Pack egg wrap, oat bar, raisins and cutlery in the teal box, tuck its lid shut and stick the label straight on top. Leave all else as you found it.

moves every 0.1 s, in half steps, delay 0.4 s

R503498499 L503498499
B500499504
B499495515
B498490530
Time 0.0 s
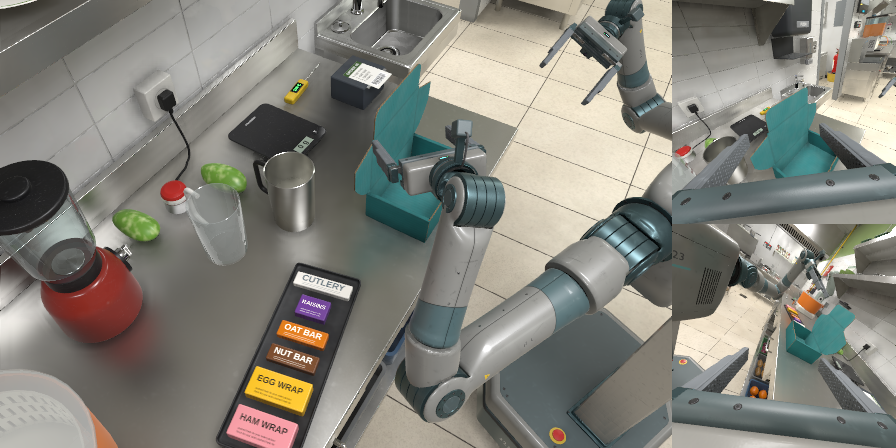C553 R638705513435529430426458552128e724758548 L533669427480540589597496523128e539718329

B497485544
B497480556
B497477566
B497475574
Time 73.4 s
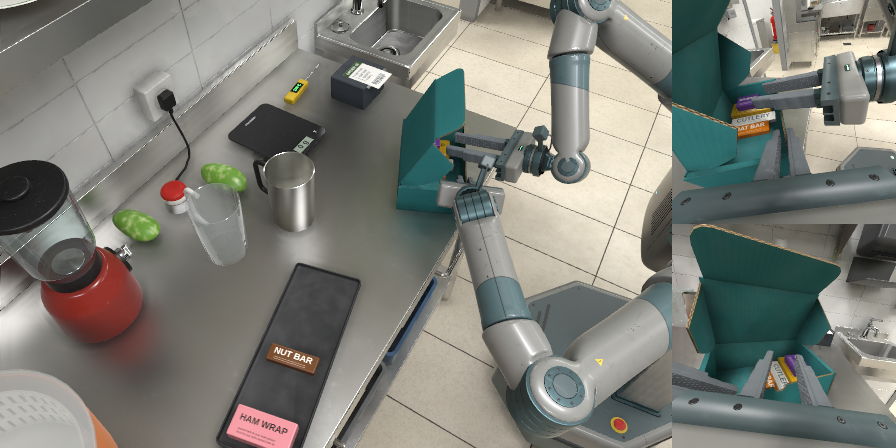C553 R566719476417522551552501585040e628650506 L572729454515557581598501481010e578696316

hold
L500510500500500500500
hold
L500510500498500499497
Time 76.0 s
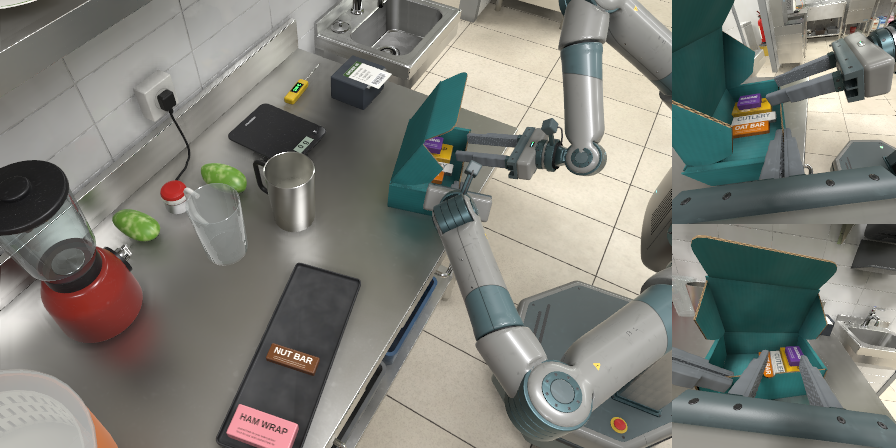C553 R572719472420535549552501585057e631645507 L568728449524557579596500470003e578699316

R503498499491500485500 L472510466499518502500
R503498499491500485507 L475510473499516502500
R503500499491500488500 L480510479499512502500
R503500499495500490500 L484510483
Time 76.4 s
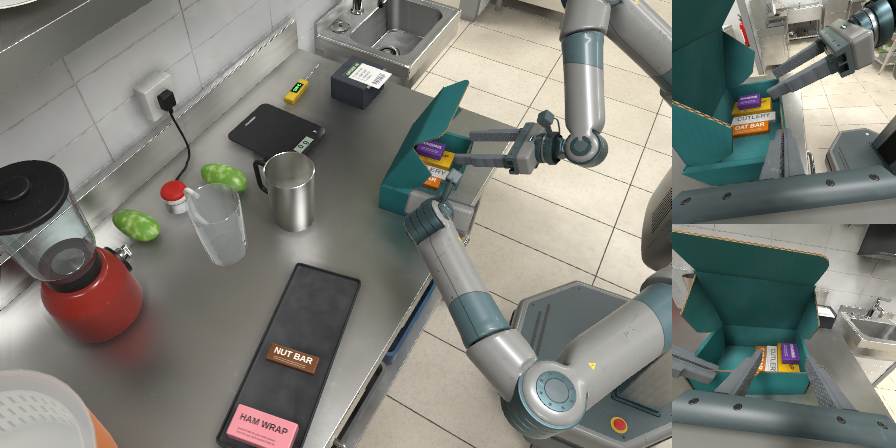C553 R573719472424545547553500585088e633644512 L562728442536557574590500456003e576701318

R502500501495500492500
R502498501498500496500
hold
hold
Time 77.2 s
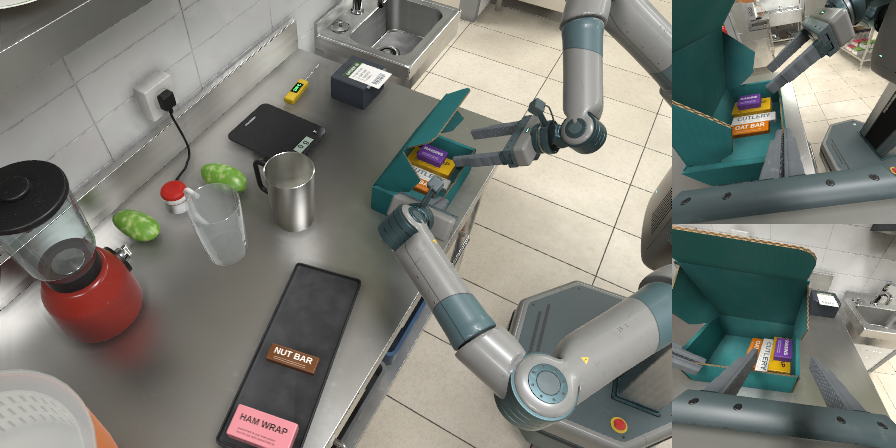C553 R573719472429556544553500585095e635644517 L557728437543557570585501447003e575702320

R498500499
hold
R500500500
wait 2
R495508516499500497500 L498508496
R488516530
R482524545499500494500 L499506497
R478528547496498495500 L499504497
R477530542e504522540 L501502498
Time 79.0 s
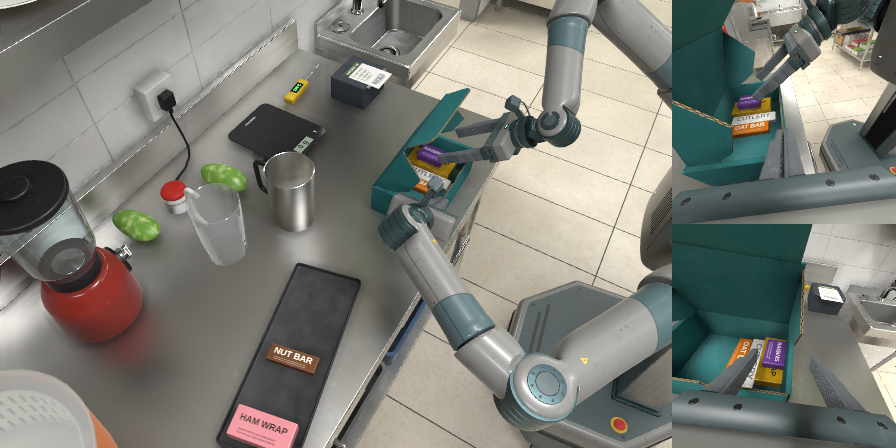C553 R565728482431559542552500586095e635651527 L557728437543557570585500447003e575702320

R482520515
hold
R494508506
hold
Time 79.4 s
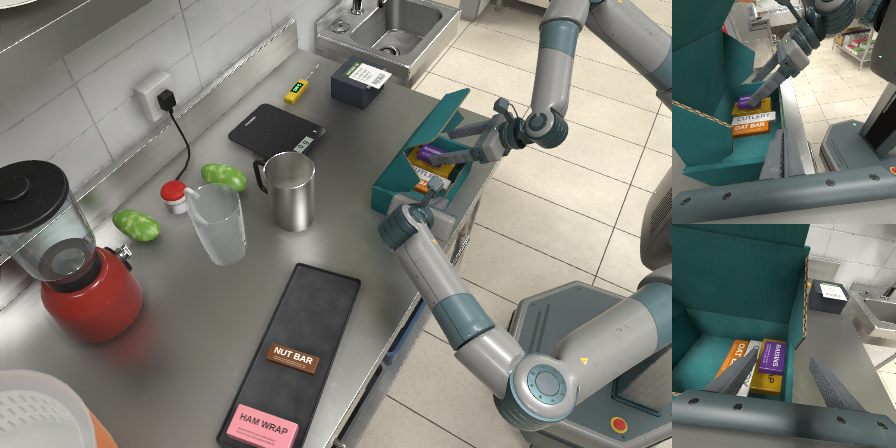C553 R561732485432560542552500585095e634654529 L557728437543557570585500447003e575702320

hold
hold
hold
hold
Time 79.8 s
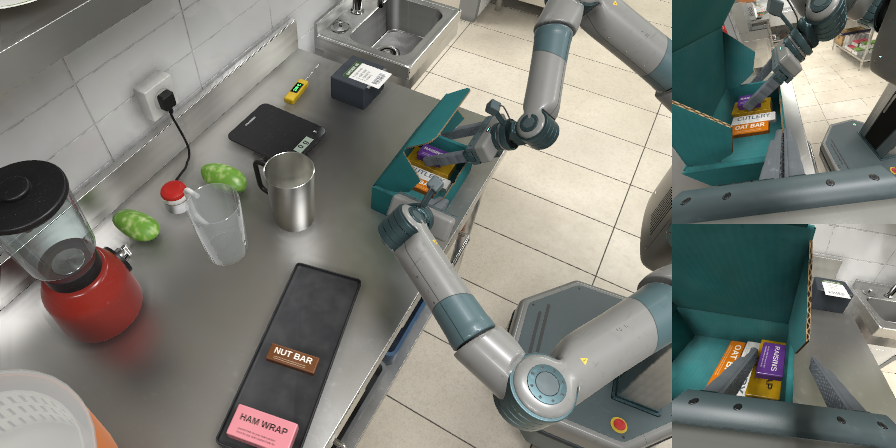C553 R559734487432560541552500585095e633656530 L557728437543557570585500447003e575702320

hold
R504496500
hold
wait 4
R504500505
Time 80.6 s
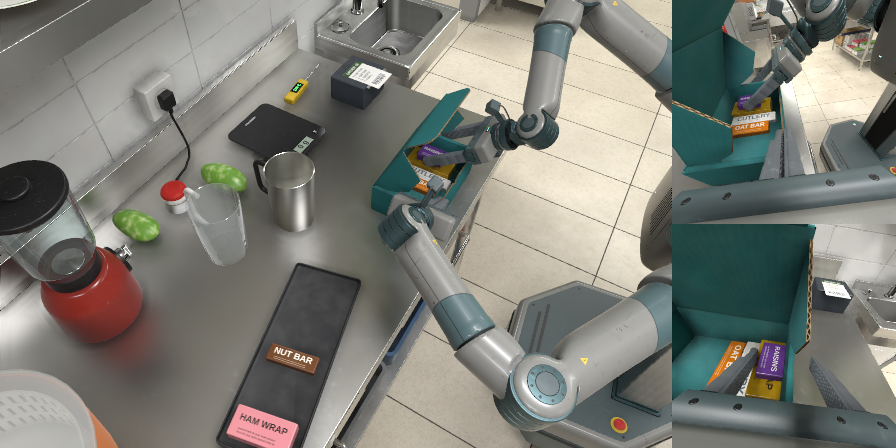C553 R559734487432560541552500586095e633656530 L557728437543557570585500447003e575702320

R504502505
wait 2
R502500501
hold
R502500501
R502500501
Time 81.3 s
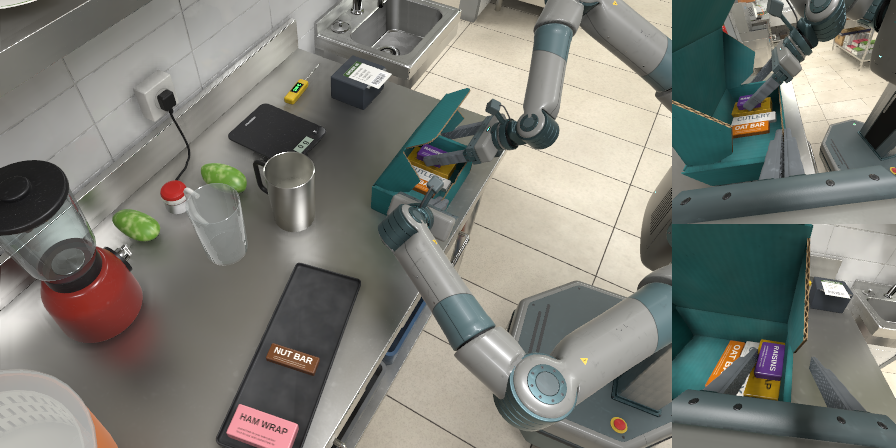C553 R560734487432560541552500586095e633656530 L557728437543557570585500447003e575702320

hold
R503502502
Re499498494
hold
R503500499
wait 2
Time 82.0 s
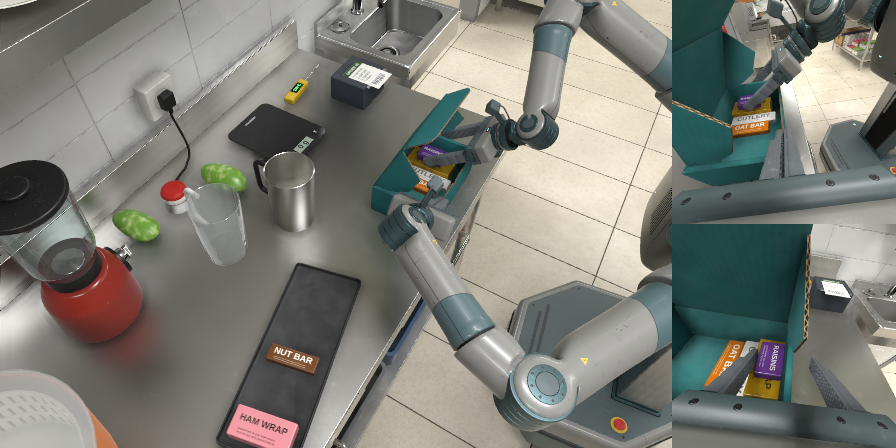C553 R560735487432560541552500586095e633657530 L557728437543557570585500447003e575702320

R502500501
R502502501
hold
R502498501 L502498501500500500500
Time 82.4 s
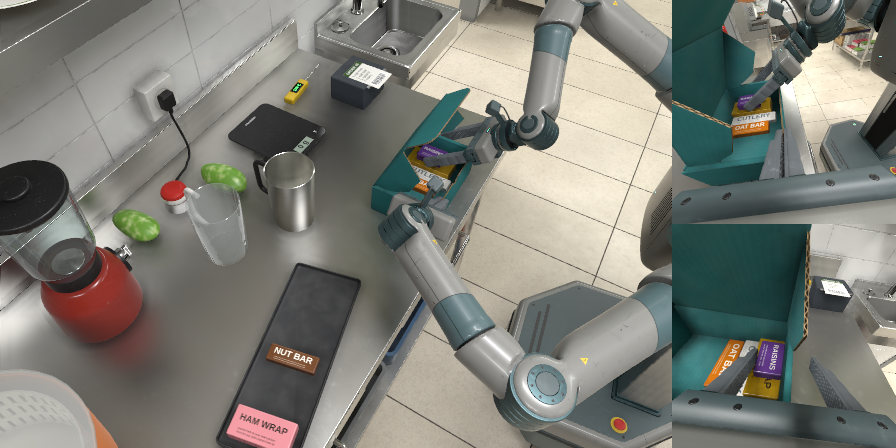C553 R560735487431560541552500586095e633656530 L557728437543557570585500447003e575702320

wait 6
R503500502
R503502502
R503506502
R502508501
hold
R501508498
R499506494
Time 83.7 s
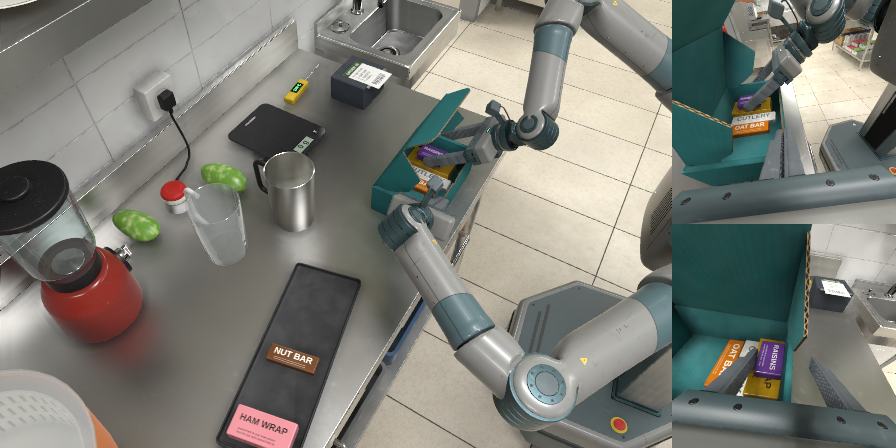C553 R560735487431560541552500586095e633656530 L557728437543557570585500447003e575702320

R496506491
R496504488
R494504487
R494504487
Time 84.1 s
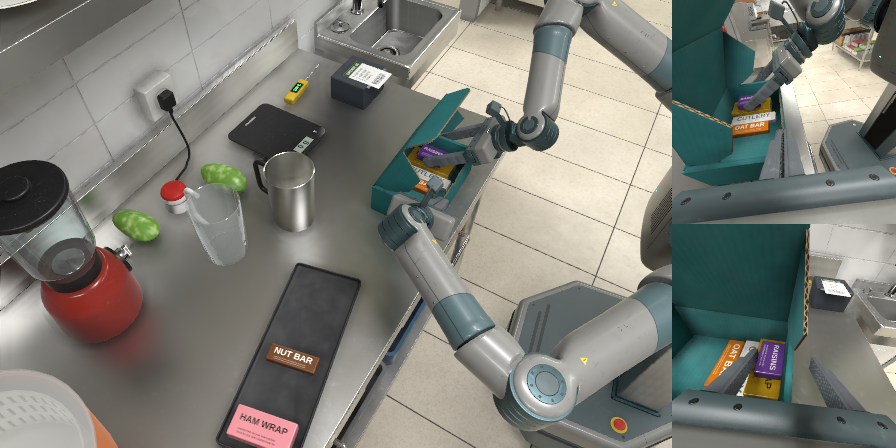C553 R559735487431559541552501585095e633657530 L557728437543557570585500447003e575702320

R492502486
R493500484
R493502484
R494502487
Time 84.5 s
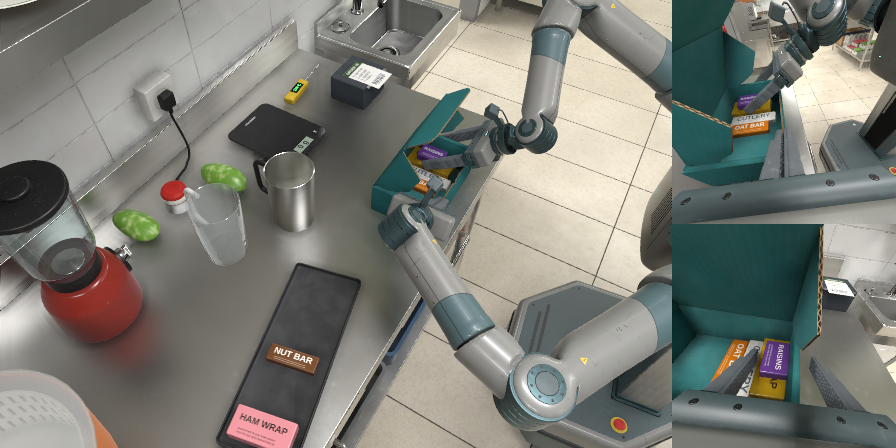C553 R558736485431560541552500585095e631657528 L557728437543557570585500447003e575702320

R496504488
hold
hold
hold
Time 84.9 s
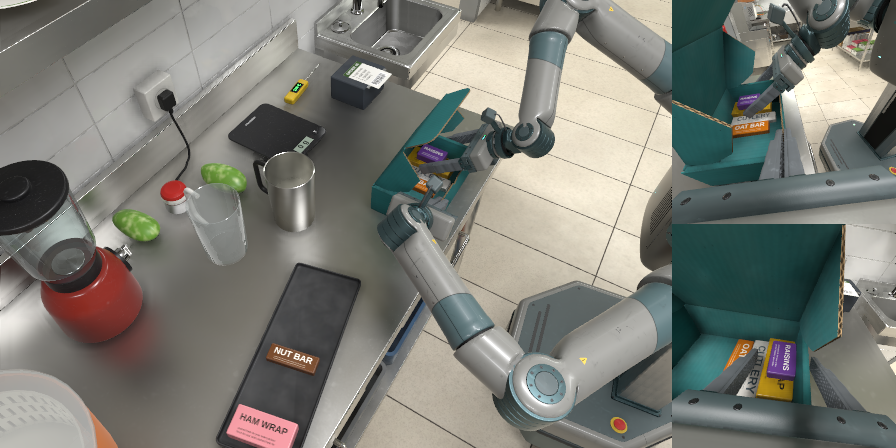C553 R556737482432560541552500585095e630658525 L557728437543557570585500447003e575702320

hold
R502488504496500502500
R506478506492500505500
R509474512489500507500
R513482517489500507500
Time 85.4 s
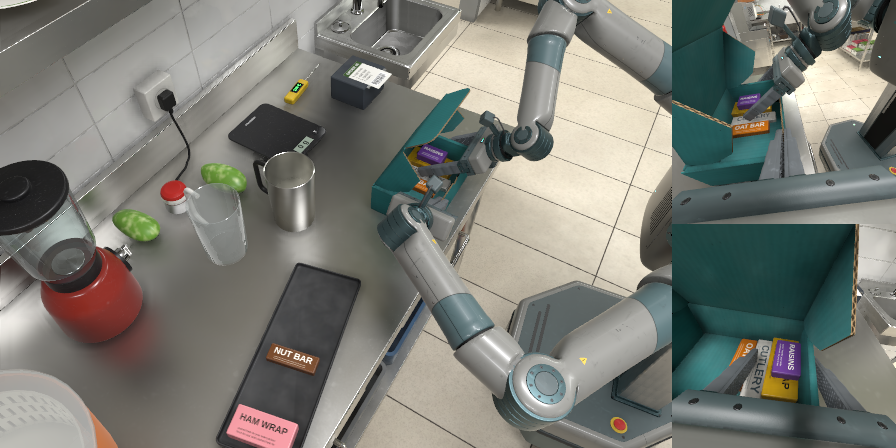C553 R556737481432560541552500585095e629659524 L557728437543557570585500447003e575702320

R515492521489500507500
R514500523489500507500
R515504521490500505500
R515504521491500504500
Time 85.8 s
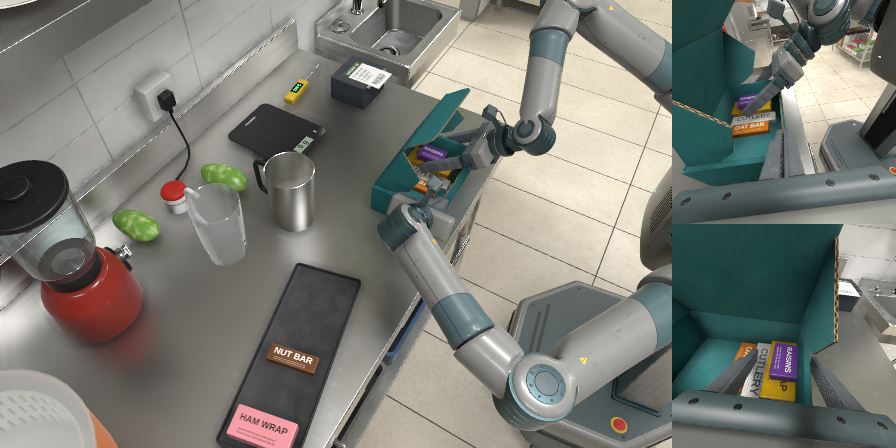C553 R557734482430560539552506585095e631658529 L557728437543557570585500447003e575702320

R512506515493500503500e507508519
R506508509
R503510502
R502510501
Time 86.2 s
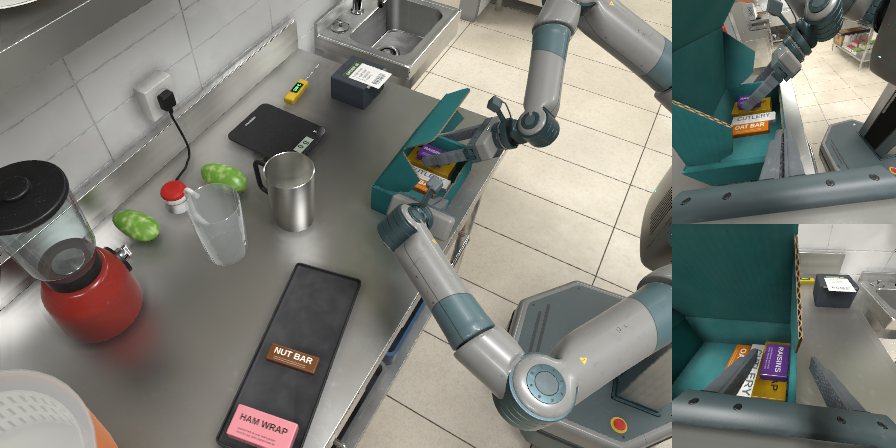C553 R559735486428560535551512585095e634659535 L557728437543557570585500447003e575702320

R502508501
R503506502
hold
hold
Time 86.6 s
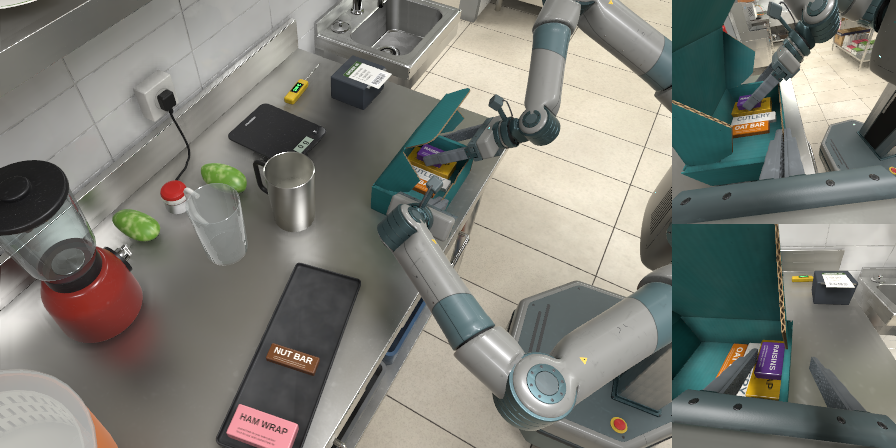C553 R559736487428560534551514585095e635660536 L557728437543557570585500447003e575702320

hold
R502504501
R502506501
hold
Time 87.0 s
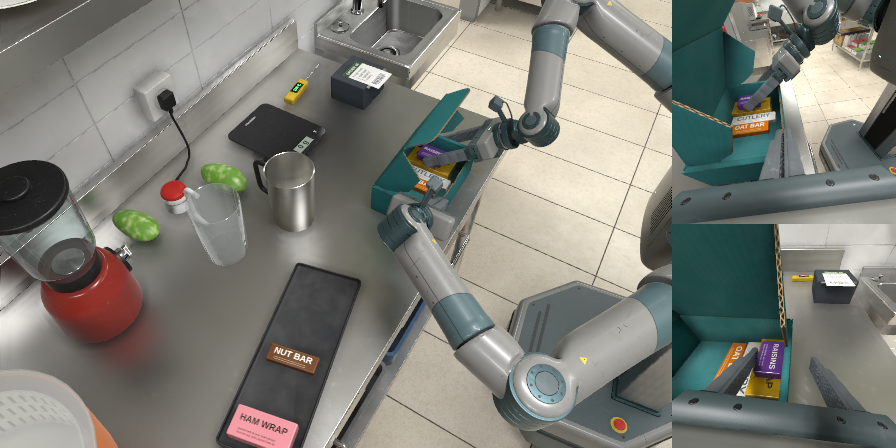C553 R559737487427560534551515585095e634661536 L557728437543557570585500447003e575702320

R503508502
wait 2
R503506499
R501506498
R500506496
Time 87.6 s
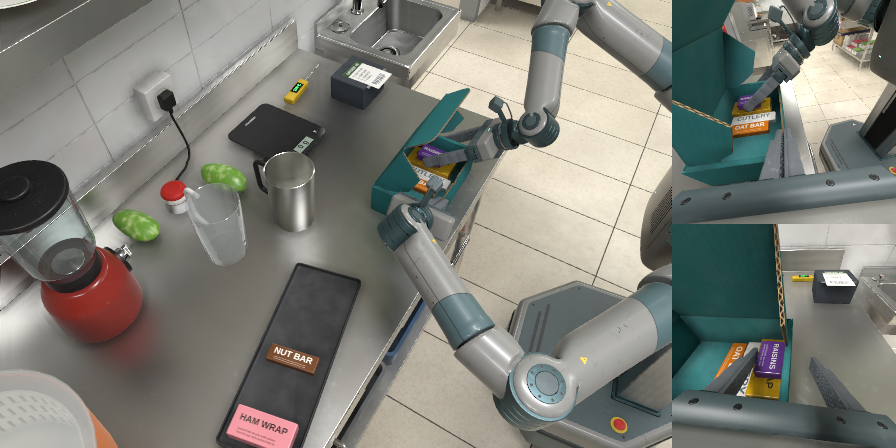C553 R559737487427559534551515585095e634661537 L557728437543557570585500447003e575702320

R500506493
R498506492
R496506488
R493502489
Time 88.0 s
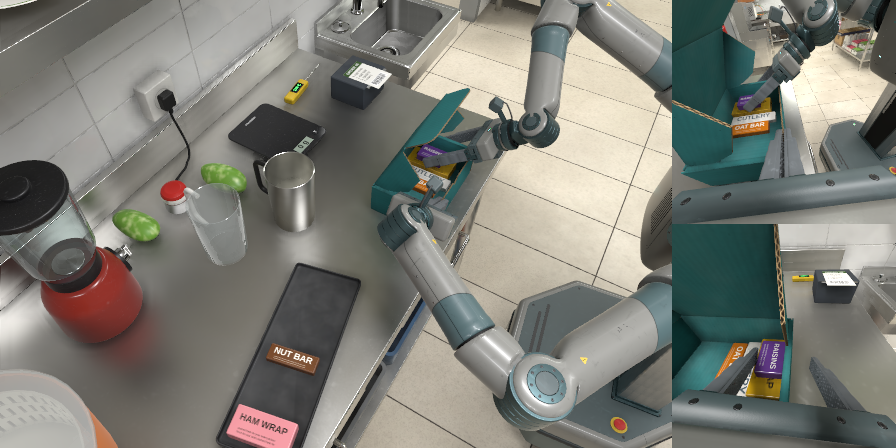C553 R559737486427559534551515585095e634661537 L557728437543557570585500447003e575702320

R494498487
R494496487
R496498488
R496498488
